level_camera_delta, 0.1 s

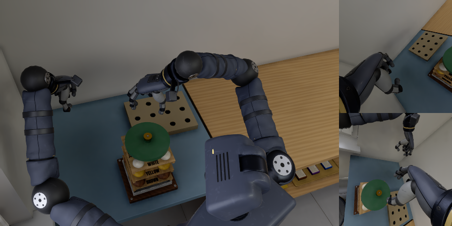R -16 764 658, 0 100 0, -97 0 26, 70, tips 15 5 124, 24 89 125, 7 89 125, -10 40 66, -22 39 59. L -267 822 716, 15 99 -5, -4 -4 -100, 24, tips 16 -20 106, 16 -74 108, 6 -43 74, -10 -40 66, -21 -39 60. Base. Camera 1199, 5 77 64, 100 -7 0

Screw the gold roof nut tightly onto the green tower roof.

done
